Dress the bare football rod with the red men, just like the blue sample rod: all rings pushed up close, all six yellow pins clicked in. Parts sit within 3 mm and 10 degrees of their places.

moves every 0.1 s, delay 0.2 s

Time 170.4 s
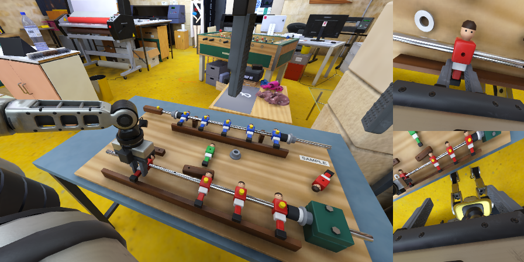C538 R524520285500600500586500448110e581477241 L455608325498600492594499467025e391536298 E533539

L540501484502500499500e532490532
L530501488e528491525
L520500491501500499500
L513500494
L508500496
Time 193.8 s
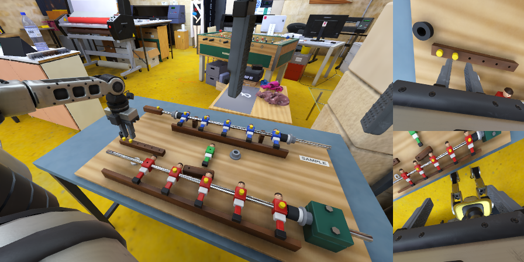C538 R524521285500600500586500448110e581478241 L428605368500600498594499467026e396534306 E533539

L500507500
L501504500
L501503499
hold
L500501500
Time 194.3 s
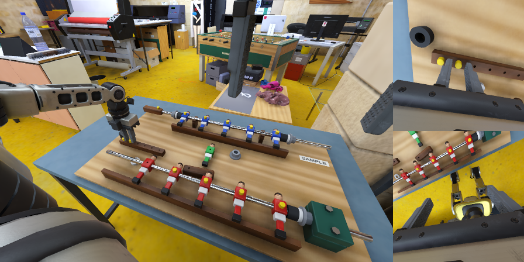C538 R524521285500600500586500448110e581478241 L428611368500600500594499467026e397535307 E533539

hold
hold
L500500500500500500474
hold
hold
hold
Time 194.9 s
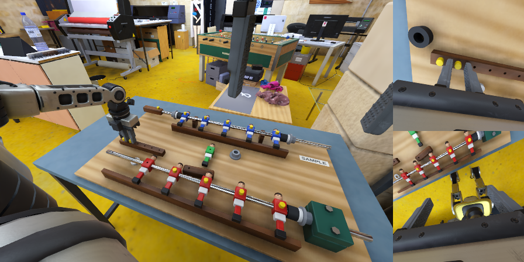C538 R524521285500600500586500448110e581478241 L428612368500600500594500467013e397535307 E533539

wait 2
L500495500
L500490500
L500487499
L501485499
L503478496
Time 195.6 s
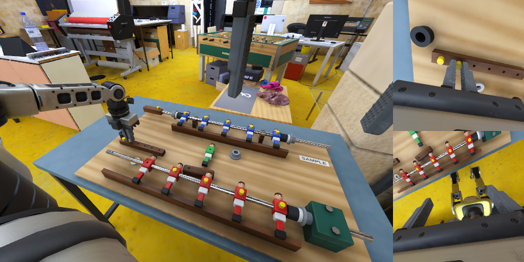C538 R524521285500600500586500448110e581478241 L428610368500600499594499467011e397535306 E533539

L507471491
L515469481
L523472471
L527477465
L529482462
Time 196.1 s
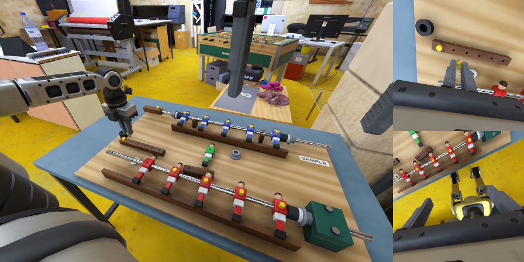C538 R524521285500600500586500448110e581478241 L431597364500600500594500467011e394534303 E533539

L531488461
L532494461
L531502462
L527510465
L518515476
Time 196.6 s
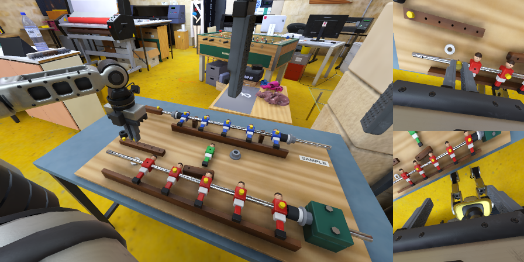C538 R524521285500600500586500448110e581478242 L448588344500600500594500467011e392534299 E533539

L509516488
L504511496
L501504499500500500500
hold
hold
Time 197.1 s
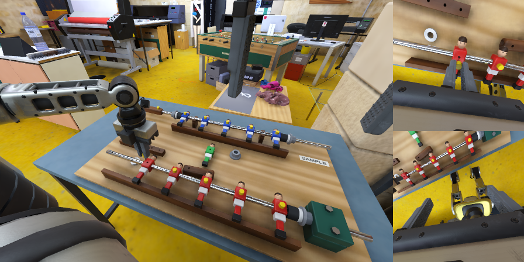C538 R524521285500600500586500448110e581478241 L457594333500600499594500467011e393534301 E533539

L500504500
L501509500
L500512500
L500512501
L500512501
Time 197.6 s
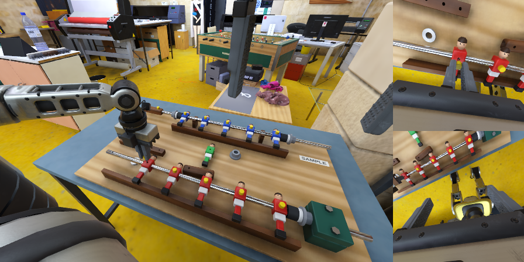C538 R524521285500600500586500448110e581478241 L457597333500600499594500467011e393534301 E533539

L500514500
L500515500
L500514500
L499514500
hold
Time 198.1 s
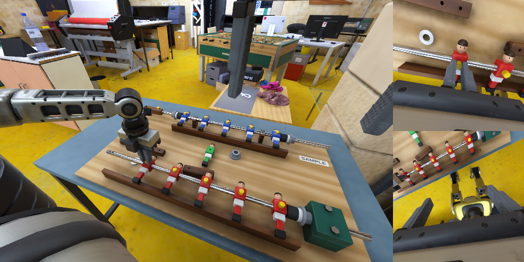C538 R524521285500600500586500448110e581478242 L457602334500600500594500467011e393535302 E533539

hold
L500506499
L500502499
L500500499
L500499499500500500513
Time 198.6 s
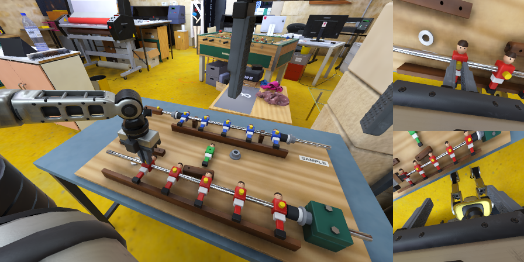C538 R524521285500600500586500448110e581478242 L457602333500600500594500467011e393534302 E533539

hold
hold
hold
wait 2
L499491501
L498481503500498500500
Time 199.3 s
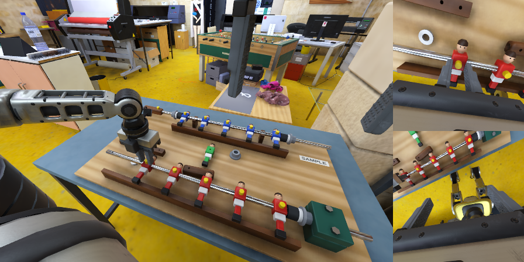C538 R524520285500600500586500448110e581478241 L457602333500600500594500467024e393534302 E533539

L490475514504493499500
L480474527509486497500e489502482
Re499501500 L472480537514479497500e488506480
L468489542517473498525e491505482
L466496544519471500500e495503488
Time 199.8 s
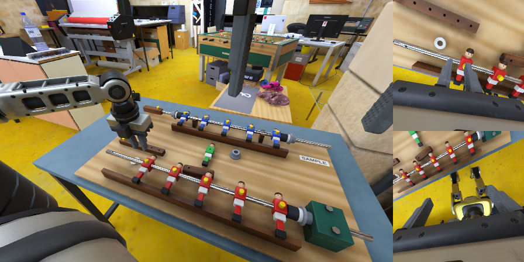C538 R524520285500600500586500448110e581477242 L451590341502600510598500482024e390534297 E533539

L465501544519470502500e497502494
L464505544519470504500
L464508543519470506500
L464511541518471509500
L465514538517472510500
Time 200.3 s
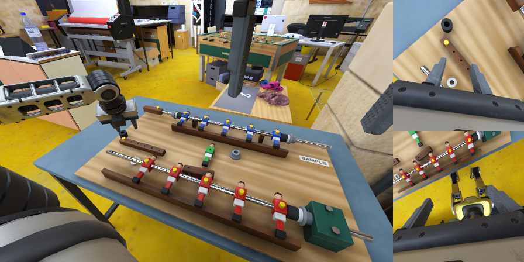C538 R524520285500600500586500448110e581478241 L431590365484590540593500537049e388536292 E533539

L467521534514474510500
L472525529511478510500
L482525519507487507500
L492521509503495503500
L497513503501498501500
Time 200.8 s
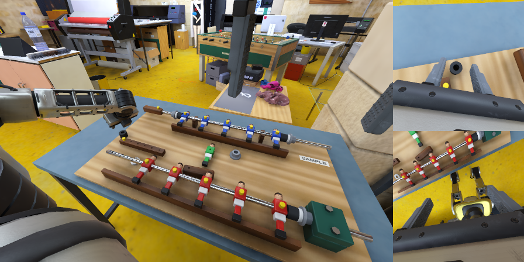C538 R524520285500600500586500448110e581477241 L413600383448573545565500576049e396535306 E533539

hold
hold
L501500499
L501502499
L500509499
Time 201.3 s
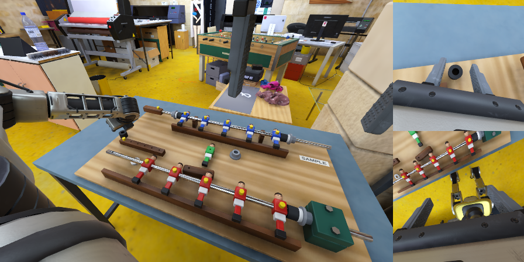C538 R524520285500600500586500448110e581477241 L411605384445571544563500578049e399536309 E533539

L500517499
L500520500
L500519500
L501514500
L501508500e504498505
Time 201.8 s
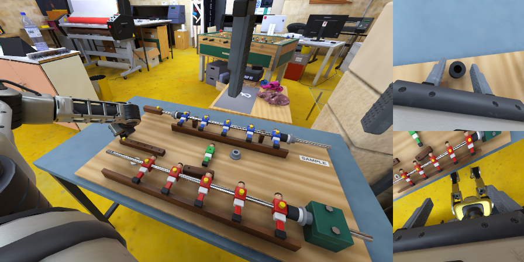C538 R524520285500600500586500448110e581477241 L411612384445571544563500578049e401537311 E533539

L500505500
L500503500
hold
hold
L500500500500500500460
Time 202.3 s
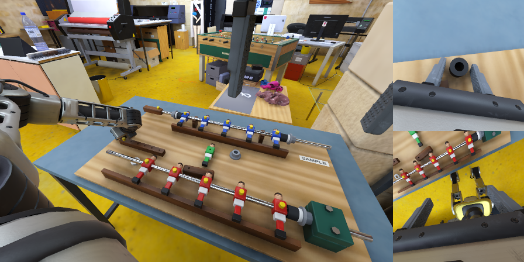C538 R524521285500600500586500448110e581477241 L411616384445571544563500578049e403537313 E533539

L500500500500500500460
L500500500500500500467
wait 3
L500491500
L500482498499500499500
L498478491493498492500
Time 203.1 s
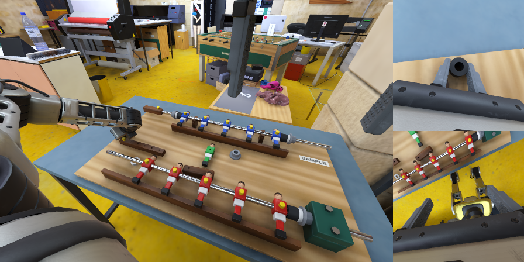C538 R524521285500600500586500448110e581478241 L411616384445571544563500578033e403537313 E533539

L495479483487495485500
L495485478483493478500
L496493475480493474500
L496497474480493472500
L498498474481492471500
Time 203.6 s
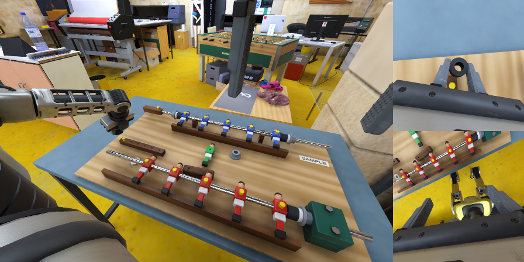C538 R524521285500600500586500448110e581478242 L410606377460587528558500581033e395535304 E533539

L498499474481492470500
L499499474482493470500
L499500474483493469500
L499501475484492469500
L499502477485492469500
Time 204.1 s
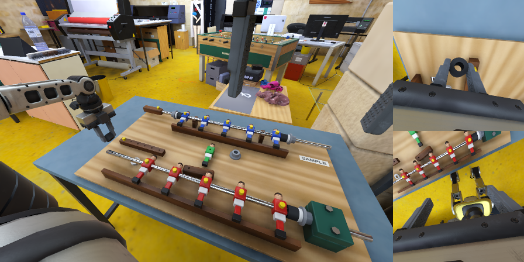C538 R524521285500600500586500448110e581478241 L409604363513599493546500589033e391535297 E533539

L499504479487493471500
L499507485492495479500
L499510491496497488500
L500507495498499494500
L500503498
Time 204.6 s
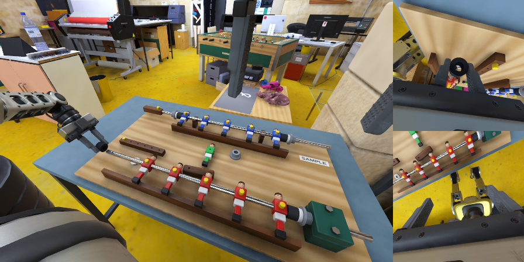C538 R524521285500600500586500448110e581478241 L408606351563574477534500594033e393536301 E533539

hold
hold
L504499499500500501500
L508498498501500502500
L511498497501500502500
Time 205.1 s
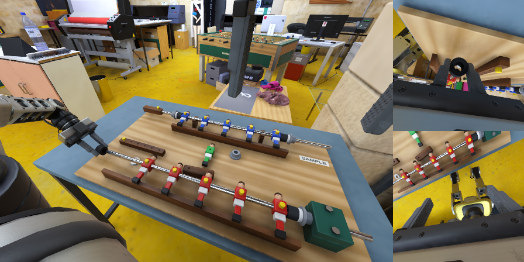C538 R524521285500600500586500448110e581477241 L408608350567570476533500594033e394537303 E533539

L513499496
L517500494
L522500492
L531500488
L540500485
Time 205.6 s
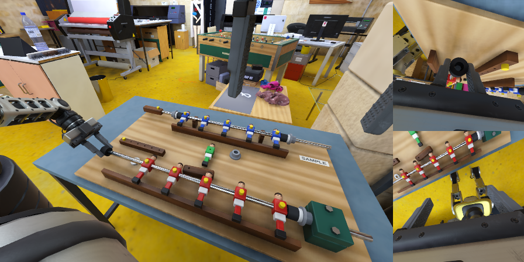C538 R524521285500600500586500448110e581478241 L414608348565572477533500594033e391536297 E533539

L544499483e494500486
L544499483e495502489
L541499485
L536499486
L528499489
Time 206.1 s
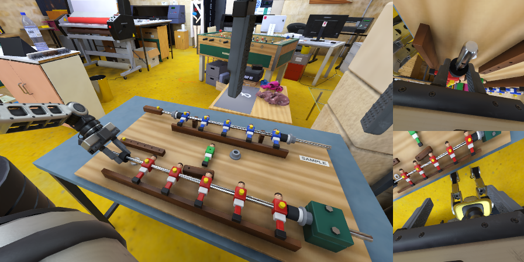C538 R524521285500600500586500448110e581478241 L436608340565573477533500594033e387535290 E533539

L519499493
L511499496
L507499497
L505499498
L503499499
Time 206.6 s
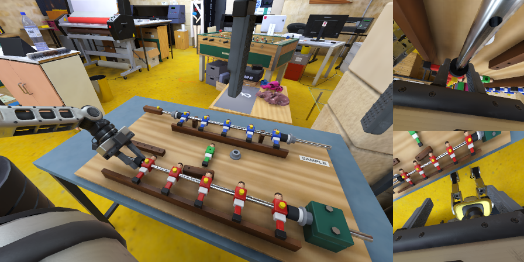C538 R524521285500600500586500448110e581477241 L449608336565572477533500594033e387535290 E533539

L502499499
hold
hold
L500500500
hold
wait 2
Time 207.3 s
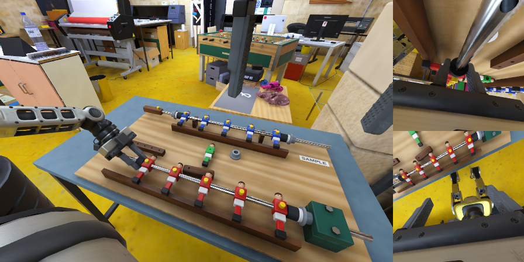C538 R524521285500600500586500448110e581478241 L451608335565572477533500594033e387535290 E533539

L500500500500500500510
hold
hold
hold
L500492500
L500484500
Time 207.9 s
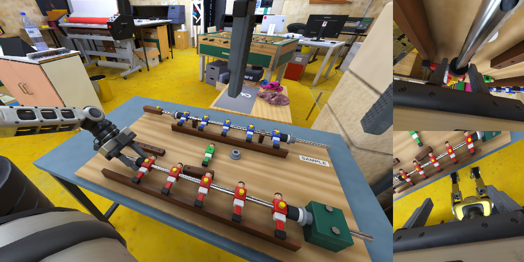C538 R524521285500600500586500448110e581478241 L451608335565572477533500594043e387535291 E533539

L499479503500503500500
L497478507500508500500
L495485513500519500500
L492493517500530499500
L491498519499535499500
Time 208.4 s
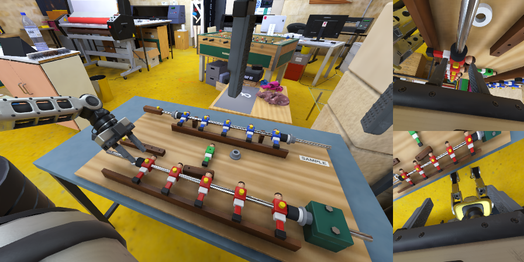C538 R524521285500600500586500448110e581478242 L450599337563572471542500591043e387535290 E533539

L490501519499536500506
L490503519500536500500
L489505520500535500500
L488508520500535500500e546504534
L488510519499534500500
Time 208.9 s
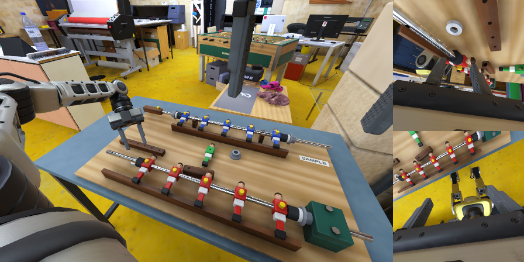C538 R524521285500600500586500448110e581477241 L444598348533571438589500546049e404536314 E533539

L490512514500526501500
L493514507500516501500
L495510502500507500500
hold
hold
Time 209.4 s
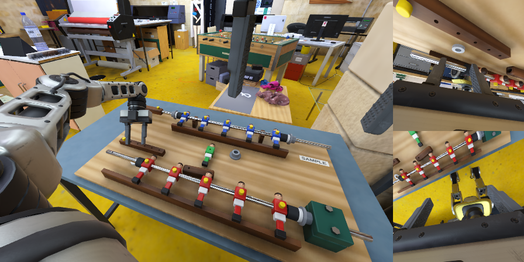C538 R524521285500600500586500448110e581477241 L439604355502570429600500502049e424540328 E533539

hold
L500506494
L500513488
L499518483
L499520480
L500517483
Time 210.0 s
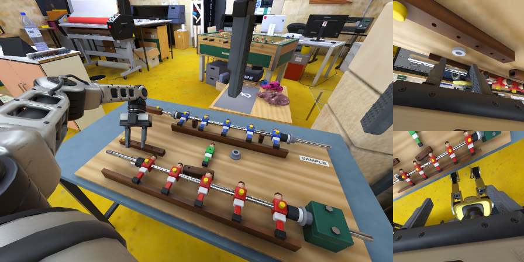C538 R524521285500600500586500448110e581478241 L439607352501570429600500502049e422541327 E533539

L500511488
L500507493
L500505496
L500503497
L500502498
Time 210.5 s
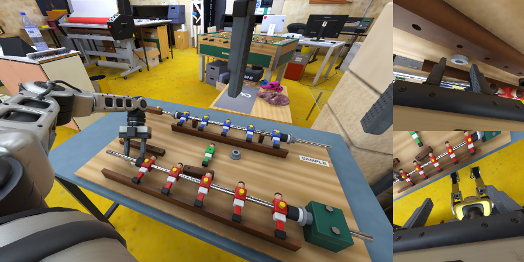C538 R524521285500600500586500448110e581478241 L439615344501570429600500502049e417542323 E533539

L500501499
hold
L500500500500500500460
L500500500500500500460
L500500500500500500469
